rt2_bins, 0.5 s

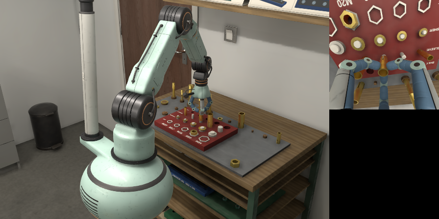R 490 164 913, 0 0 -100, 64 77 0, 16, tips 0 -17 132, 13 7 132, -14 7 132. Base. Camera -627 -891 1681, 58 69 -44, 76 -65 -3

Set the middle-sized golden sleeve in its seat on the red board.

0 128 128 120 128 128 128 254 128 128 128 128 128 128 128 128 128 128 128 128
